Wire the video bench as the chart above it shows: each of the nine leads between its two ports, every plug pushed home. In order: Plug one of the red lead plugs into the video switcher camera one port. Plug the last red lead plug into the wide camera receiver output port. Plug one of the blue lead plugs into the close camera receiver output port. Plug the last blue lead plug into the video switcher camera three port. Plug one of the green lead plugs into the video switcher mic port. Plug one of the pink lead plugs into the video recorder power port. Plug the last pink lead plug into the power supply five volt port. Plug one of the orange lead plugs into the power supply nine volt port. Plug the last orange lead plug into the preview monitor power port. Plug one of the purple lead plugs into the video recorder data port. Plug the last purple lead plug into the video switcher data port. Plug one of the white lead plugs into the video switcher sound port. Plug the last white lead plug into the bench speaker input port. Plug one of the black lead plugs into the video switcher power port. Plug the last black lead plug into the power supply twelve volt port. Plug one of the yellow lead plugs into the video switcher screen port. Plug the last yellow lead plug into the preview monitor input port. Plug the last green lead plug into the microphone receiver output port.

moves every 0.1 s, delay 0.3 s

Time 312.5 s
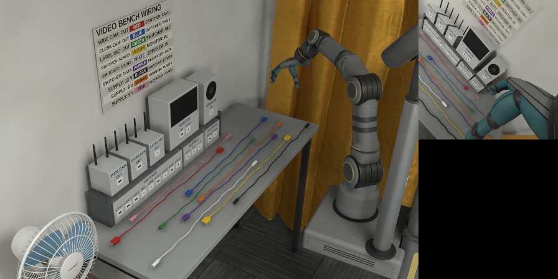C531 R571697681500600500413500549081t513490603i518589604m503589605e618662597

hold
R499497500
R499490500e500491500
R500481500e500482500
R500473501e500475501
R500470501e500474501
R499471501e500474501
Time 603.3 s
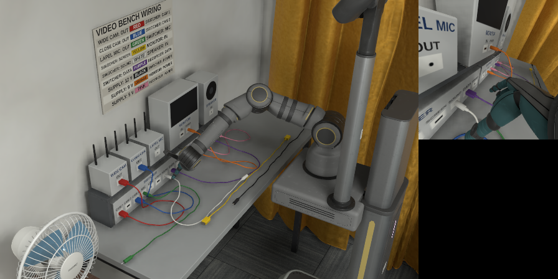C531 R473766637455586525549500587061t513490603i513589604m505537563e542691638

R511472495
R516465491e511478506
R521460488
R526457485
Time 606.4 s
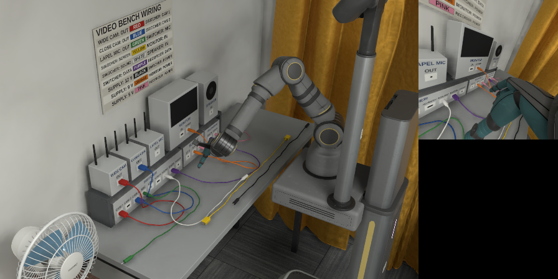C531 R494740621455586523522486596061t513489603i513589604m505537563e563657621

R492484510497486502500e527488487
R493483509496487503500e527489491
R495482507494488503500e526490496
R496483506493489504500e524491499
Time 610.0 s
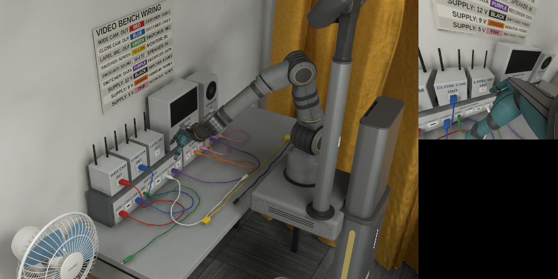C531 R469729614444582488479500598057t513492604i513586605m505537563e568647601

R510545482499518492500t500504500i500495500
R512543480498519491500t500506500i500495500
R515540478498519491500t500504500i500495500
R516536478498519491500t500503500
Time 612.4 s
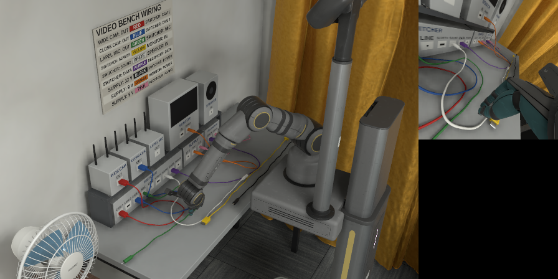C531 R485778592477597513552500586000t512531605i514542605m505537563e534675582

R500514500t501510496
R498508497t501507498i501496499m500500497
R497504495t502509497i500496498e495508502
R494501491m500500497e495508502
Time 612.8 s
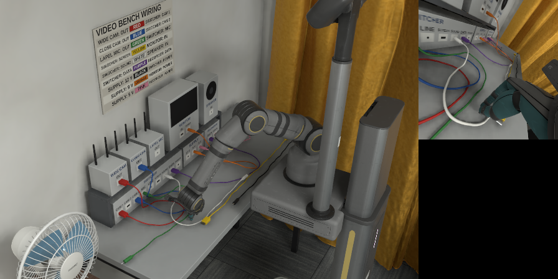C531 R485784591478597513552500586000t512532605i515539604m505537560e531679583

R492501489t502513495i501489495e494510502
R490501487t502512496i502488495m500500497
R490500486
R490500486i498487494m500500498
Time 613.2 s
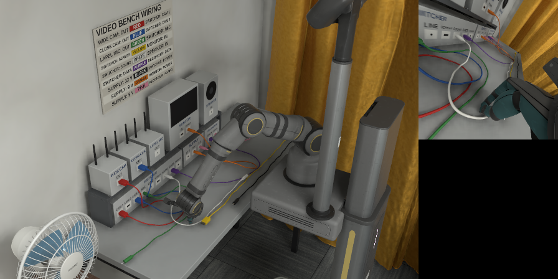C531 R484785589478597513552500586000t512534604i514541605m505537557e529682583

R491500486m500501498
R491500486
R490500486i501487494
R490501486500500500500m500500499
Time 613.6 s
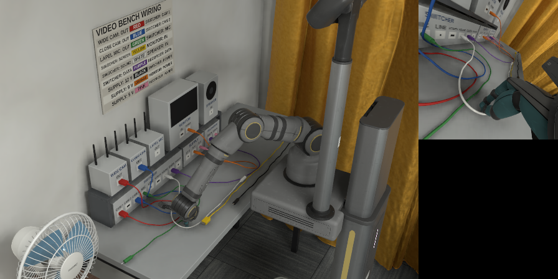C531 R480785584478597513552500586000t510536603i516539604m505537554e528686583

R490501486
R490500486e495516499
R490500486
R490500486
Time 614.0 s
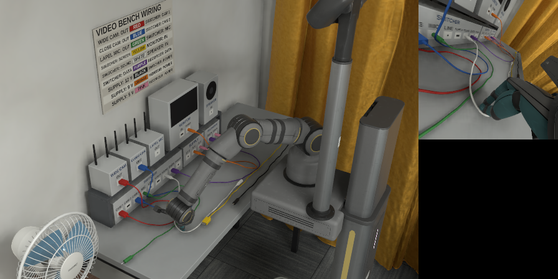C531 R477785579478597514552500586000t508537603i516536603m505538553e527690581

R492499487
R495496491
R498491496
R499483500t506507498i501492496
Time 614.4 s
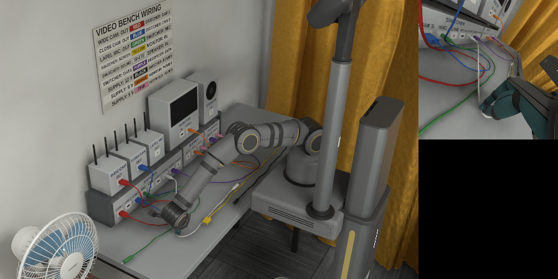C531 R473785574478597514552500585000t508538603i516536603m505538553e525695580

R500476502t506508497i501491495
R500476502
R501481502
R501489501
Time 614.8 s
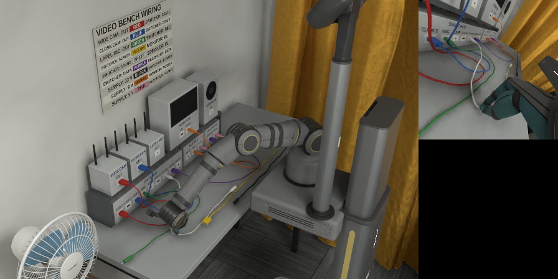C531 R472782572478597513552500586000t508537603i516535603m505538553e526696579

Ri501495497
hold
R500499501
Ri501494497
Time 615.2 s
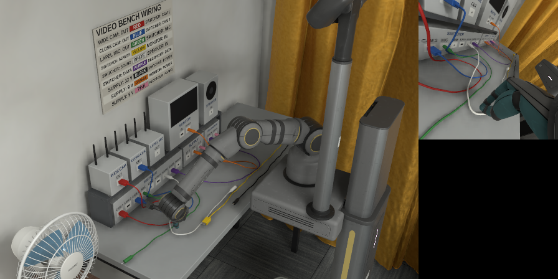C531 R472776572478597513552500586000t508537603i516535603m505538553e527691580

Ri501494498
Rt506503500i500502501m500500501
Rt503487504i498519505m500499503
Rt504467504i497537504m500499506
Rt504459501i498547500m500499507
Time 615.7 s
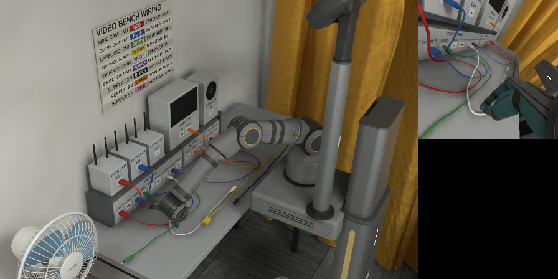C531 R472776572478597513552500586000t507538602i515537604m505538553e527691580

Rt503468498m500499506
Rt502479496i500518496m500500504
hold
hold
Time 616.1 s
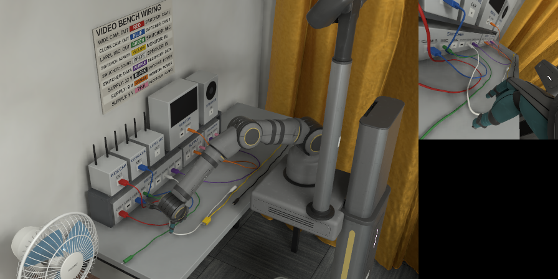C531 R472776572478597513552500586040t511504606i513578607m505536559e527691581

hold
hold
R502498503500502500500t500502501i500498501
R505495507501505500500t500508501
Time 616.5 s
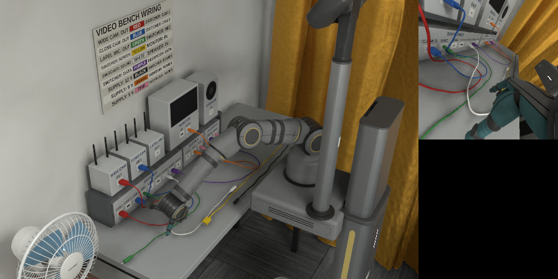C531 R472776572478597513552500586061t513489603i513589604m505536562e527691581

R509490512502509500500i500496501
R514485518504513501500t500507498i500494500
R518481523505516501500t500508493i500489493
R521479526505519501500t500511488i500487487e502481516
R522477527506521501500t500510488i500489487e502481517
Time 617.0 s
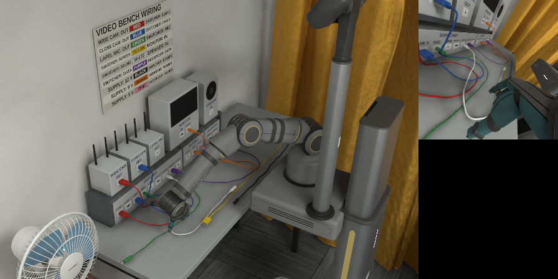C531 R474773575478596516557499582051t513497604i513585605m505536562e527689581

R522477528506521501500t500511493i500491493
R522480528506521501500t501510497i501490498
R521484528506521501500t501510499i501489500
R520489527506522501500t500502499i500499499
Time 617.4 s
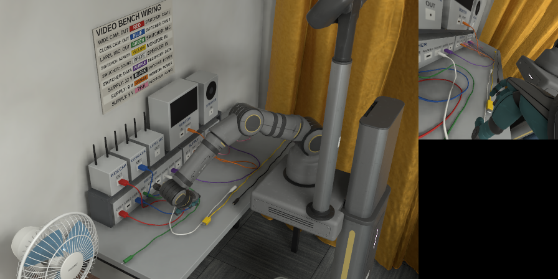C531 R482766584482594527575495566030t513509592i513568592m505536562e528682586

R519493526506522500500t500503499i500498499m500500499
R518497525506521500500t500499500i500497500m500500501e498497518
R518499526506521501500t500501500e496498523
R518500526505521501500t500503500m500500501e496498525
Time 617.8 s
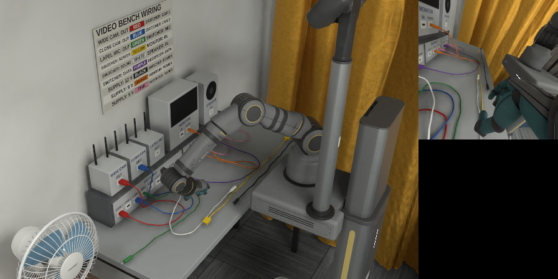C531 R489761594488592538589493545018t514518590i514560591m505536562e529676591

R517500526505521501500t500502500e498498522
R517500525505521501500t501505499i501495498m500500498e498498521
R518501525506521501500t501501500i500499500m500500499e499499523
R518504525506522501500t500503499i500497499m500500499e498500526
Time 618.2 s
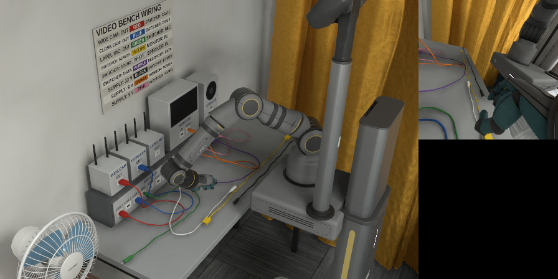C531 R496760603498589546598492520014t514520590i514557592m505536563e528675598

R519508526506522501500t500500501i499502501m500500501e498502528
R519512526505521501500i500502501e498504531
R520515526505521501500e499507534
R521517525505521501500t500499500i500501500e500509536
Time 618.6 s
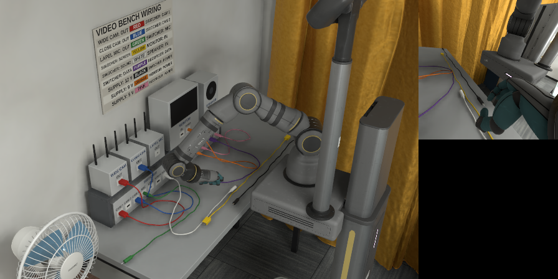C531 R502761611510585551600493493009t514524590i515554591m505536562e528675606

R521518525506521501500e501511537
R520518525506520501500e503511538
R519519524505519501500e504513537
R515519520504516501500e504514532
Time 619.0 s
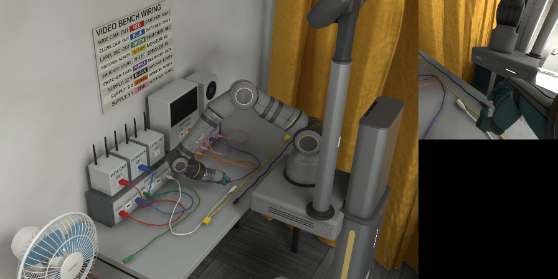C531 R510767620522582553594495467011t514523591i515556592m505536562e527677618

R512518515503512501500e503512522
R507514509502507501500
R504510504
hold
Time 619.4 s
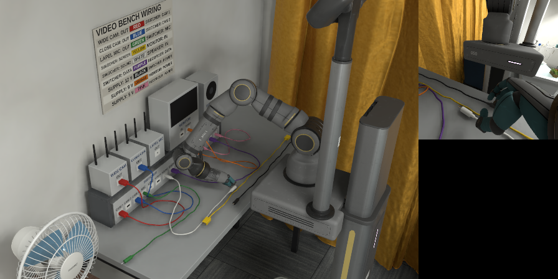C531 R516773628533579552585499447011t514522591i514556592m505536562e528681630

R500502501
hold
hold
hold
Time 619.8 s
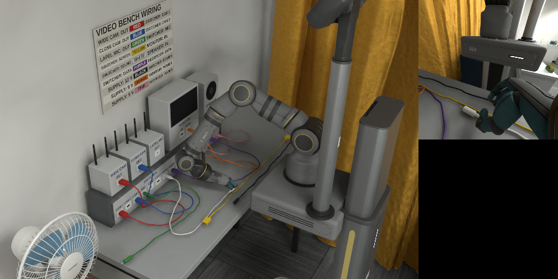C531 R518777629534579551583500444011t514522591i514556592m505536562e529684633

R502503503
R504506506500501500500
R508512511
R510517514500502500500
R511519515
R510519514
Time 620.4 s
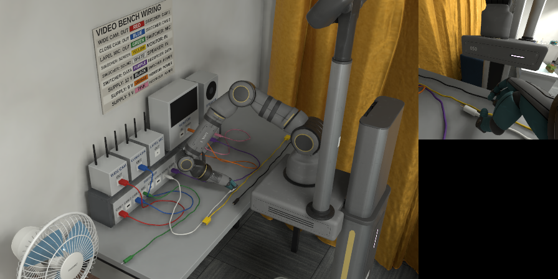C531 R518778630534579551583501444011t514522591i514556592m505536562e528684634

R508516510
R505513507
R502509504
R501506503
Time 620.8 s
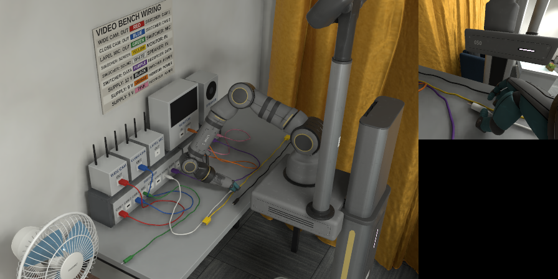C531 R521784635536579551582500442011t514522591i514556592m505536562e528687636

hold
R501502501
hold
Rt500505500i500495500
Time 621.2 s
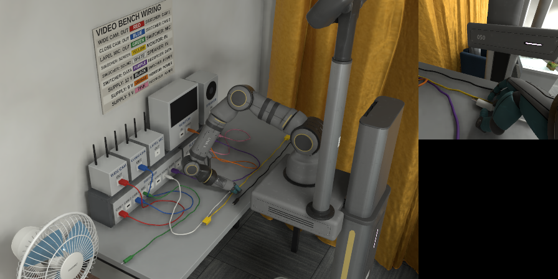C531 R523788637536579551582500442011t514522591i514556592m505536562e528690637

R500500500
Ri501495500
Ri501495500
Ri501495500
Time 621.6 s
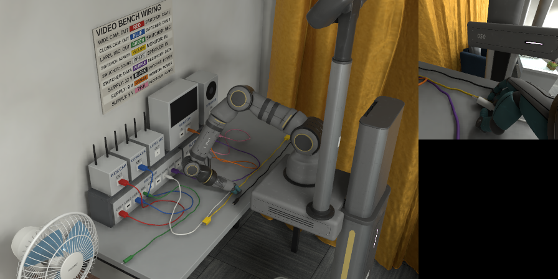C531 R523788637535579551582501442010t514523591i514555592m505536562e528690637

Rt500497500i500495500
Rt501501499i500497499
Rt501506497i501494496m500500498
Rt501511495i502491494m500500497
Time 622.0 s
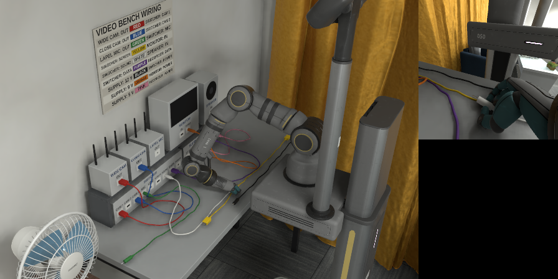C531 R523788636535579551582501442004t514527591i515549592m505536562e528690637

hold
Rm500500497
hold
Rt501506498i501494497m500500497
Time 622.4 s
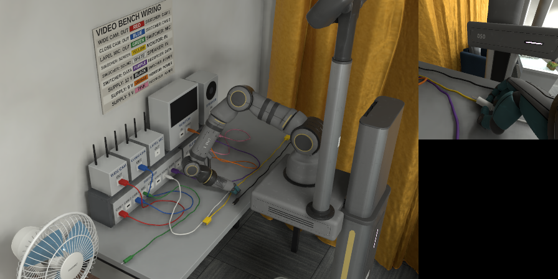C531 R523788636535579551582501442002t515527590i515547591m505536560e528690637

Rt500504499i500496498
Rm500500497
Ri501496498
R501498501
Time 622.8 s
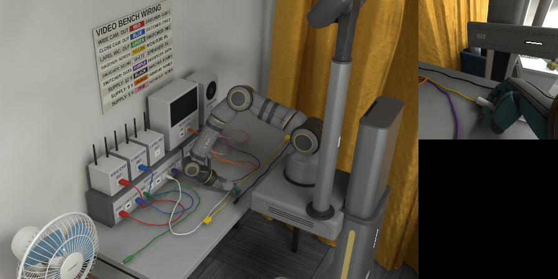C531 R523788636535579551582501442002t515528590i516547591m505537557e528690637

R501494501
R500489501m500501499
R500484501
R500483500
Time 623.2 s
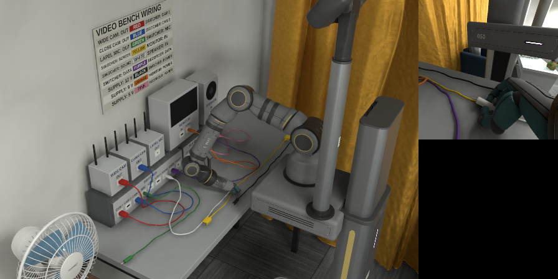C531 R523788637535579551582501442002t514527590i516547591m506537554e528690637

R501484500
R500489500
R500494501
hold
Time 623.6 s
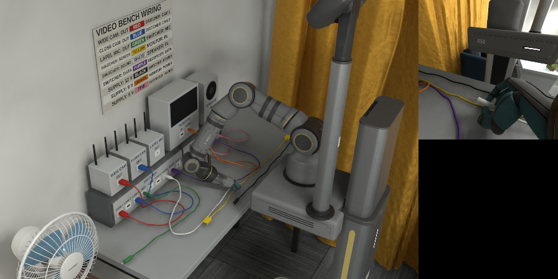C531 R523784637535579551582501442003t514527590i516547591m505537554e529686637

hold
hold
R501497503500499500500t501505498i501495498
R503493506500496500500t501506498i501494498
R505487511500491500500i501494497m500500499
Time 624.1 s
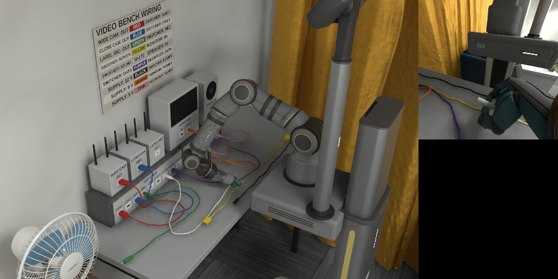C531 R523781637535579551582501442003t514527590i516547591m505537554e530684637

R507481516500487500500
R509475521500483500500
R511471525500480499500
R512469527500479499500t501507497i500493496
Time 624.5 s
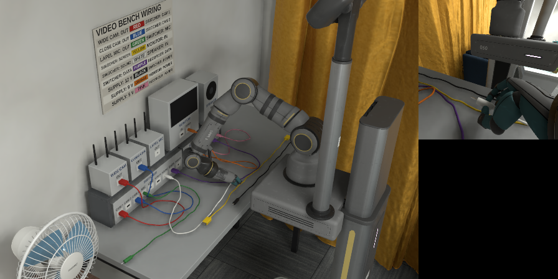C531 R523779638533579552584501446002t514527590i516547592m505538553e531682637

R512470529500478499500t501509496i501492495
R510471531501478500500t502510496i502491495
R507474535501478500500t502511495i502490494
R504478540500478500500t502512494i502489493
